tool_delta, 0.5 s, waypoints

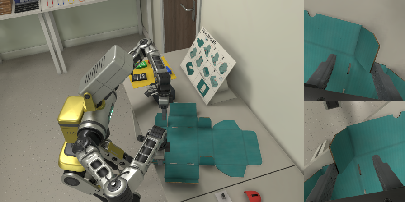R -24 1108 839, 3 98 22, 9 -22 97, 61. L 0 1108 1108, -2 98 -22, 8 22 97, 61. Base. Camera 1187, -4 67 74, 100 6 0

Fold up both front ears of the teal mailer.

R501565509467501499489 L500435510533500500489 B500500500
